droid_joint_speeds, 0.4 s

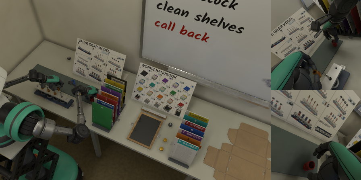R joints 34 39 -48 97 17 -69 59, 538 -202 69, 0 1 -100, 97 -23 0, 47, tips 15 16 125, 24 78 125, 6 78 125, -10 40 66, -21 39 59. L joints 28 27 -45 115 26 -71 29, 441 -2 144, -1 -14 -99, -89 46 -5, 3, tips 18 -33 107, 18 -57 108, 7 -45 63, -10 -42 56, -22 -42 51. Torso joints 297. Base. Camera -273 -937 1576, 54 25 -80, 46 -89 3

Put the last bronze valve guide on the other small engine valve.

[0.00, 0.00, 0.00, 0.00, 0.00, 0.00, 0.00, 0.52, 0.000, 0.000, 0.000, 0.000, 0.000, 0.000, 0.000, 0.000, 0.000, 0.000, 0.000, 0.000, 0.000, 0.000, 0.000, 0.00, -0.06, -0.04, 0.00, -0.06, -0.03, 0.04, 1.00, 0.000, 0.000, 0.000, 0.000, 0.000, 0.000, 0.000, 0.000, 0.000, 0.000, 0.000, 0.000, 0.000, 0.000, 0.000, 0.000, 0.000, 0.000, 0.000]
